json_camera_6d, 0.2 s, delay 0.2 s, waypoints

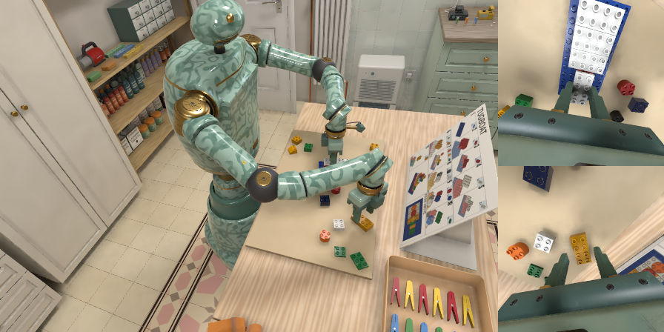R 353 148 916, 13 72 68, 84 -44 30, 47. L 309 -21 1094, 13 72 68, -15 69 -71, 30. Base. Camera 834, -13 -72 -68
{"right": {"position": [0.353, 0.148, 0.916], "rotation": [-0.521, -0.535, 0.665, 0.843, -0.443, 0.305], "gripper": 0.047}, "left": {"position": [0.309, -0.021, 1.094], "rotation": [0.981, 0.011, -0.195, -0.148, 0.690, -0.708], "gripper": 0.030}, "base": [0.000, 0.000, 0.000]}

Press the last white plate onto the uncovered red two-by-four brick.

{"right": {"position": [0.353, 0.147, 0.916], "rotation": [-0.529, -0.531, 0.662, 0.839, -0.448, 0.310], "gripper": 0.047}, "left": {"position": [0.307, -0.019, 1.094], "rotation": [0.981, 0.012, -0.194, -0.149, 0.688, -0.710], "gripper": 0.000}, "base": [0.000, 0.000, 0.000]}
